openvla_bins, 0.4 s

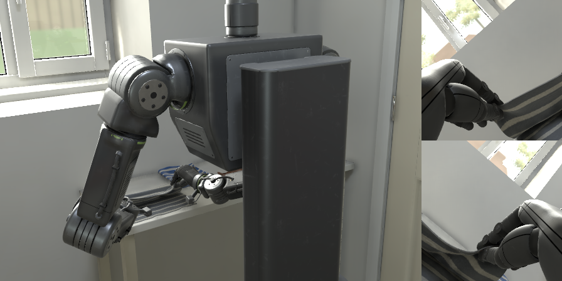R -119 140 1493, -51 44 74, -44 -87 21, 0, tips 13 34 105, 20 41 105, 4 41 106, -11 39 102, -23 40 92. L -300 179 1385, -30 39 87, 28 91 -31, 0, tips 12 -36 105, 18 -44 106, 2 -39 106, -11 -38 102, -24 -40 92. Base. Camera 1420, -3 -96 -29

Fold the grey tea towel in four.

128 129 128 128 128 128 0 128 128 128 128 128 128 128 128 128 128 128 128 128 128 128 128 129 128 128 128 128 0 128 128 128 128 128 128 128 128 128 128 128 128 128 128 128 128 128 128
